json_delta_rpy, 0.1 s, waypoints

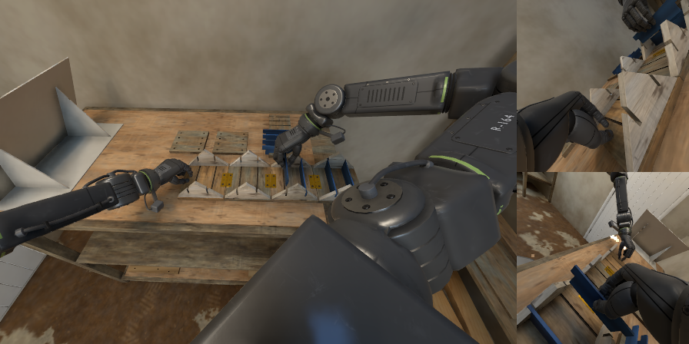R 321 -376 104, -4 5 -100, 57 82 2, 0, tips 13 33 104, 17 45 106, 4 44 105, -10 41 103, -23 42 91. L 534 -163 37, 10 -41 -91, -22 88 -42, 0, tips 13 -30 104, 13 -49 105, 5 -37 62, -8 -34 56, -18 -33 50. Base. Head -44 50. Camera 106 -56 527, 46 -44 -77, -70 -72 0

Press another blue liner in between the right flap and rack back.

{"right": {"position": {"x": 2.0, "y": 0.5, "z": -10.8}, "rotation": {"roll": -0.2, "pitch": 0.6, "yaw": -0.3}, "grip": 0.01, "thumb": {"thumb_x": -0.4, "thumb_y": 11.0, "thumb_z": -4.0}, "index": {"index_x": -0.2, "index_y": -8.2, "index_z": -2.6}, "middle": {"middle_x": -0.5, "middle_y": -0.8, "middle_z": -0.5}, "ring": {"ring_x": 0.4, "ring_y": -2.0, "ring_z": -0.8}, "little": {"little_x": 0.1, "little_y": 0.0, "little_z": 0.0}}, "left": {"position": {"x": 1.1, "y": 0.4, "z": -4.0}, "rotation": {"roll": 0.3, "pitch": 0.0, "yaw": 0.0}, "grip": 0.16, "thumb": {"thumb_x": -2.3, "thumb_y": 12.0, "thumb_z": 1.8}, "index": {"index_x": -0.2, "index_y": 0.0, "index_z": 0.2}, "middle": {"middle_x": -0.5, "middle_y": 0.1, "middle_z": -0.1}, "ring": {"ring_x": 0.0, "ring_y": -0.1, "ring_z": 0.3}, "little": {"little_x": 0.3, "little_y": 0.0, "little_z": 0.0}}, "base": {"forward": -0.3, "left": 0.0, "turn_left": 0.1}, "head": {"pan": 0.4, "tilt": 0.0}}
